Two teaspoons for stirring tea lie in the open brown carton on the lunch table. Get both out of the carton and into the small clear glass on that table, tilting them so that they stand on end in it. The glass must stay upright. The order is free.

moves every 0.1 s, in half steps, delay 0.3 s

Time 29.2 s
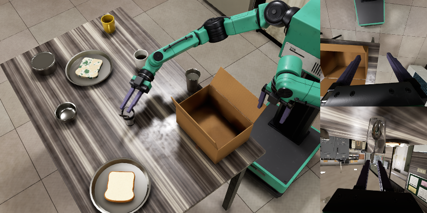C556 R449766430450522416586499449022e546737509 L583741405500600500571500430080e648691374

R517478524
R524468538
R530460546
R533456551500500502500
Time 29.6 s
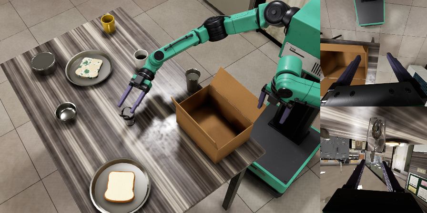C556 R450765431450522416586499449050e547736511 L583741405500600500571500430080e648691374

R534458549
R529462542
R523468534
R517476524
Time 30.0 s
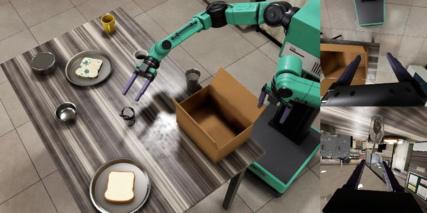C556 R456757441449522417585500448050e549730526 L583741405500600500571500429080e648691374

R512484517
R508490508
hold
R504496501
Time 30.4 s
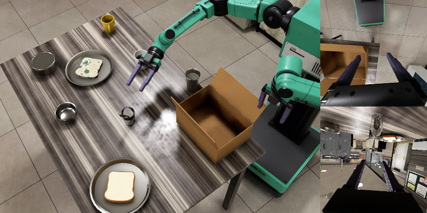C556 R460752448449522416586500448050e552722535 L583741405500600500571500430080e648691374

hold
hold
hold
hold
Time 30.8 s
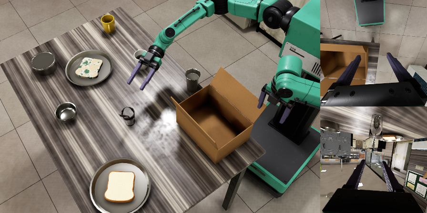C556 R460751448450521416586500448050e553721536 L583741405500600500571500430080e648691374

hold
hold
hold
hold
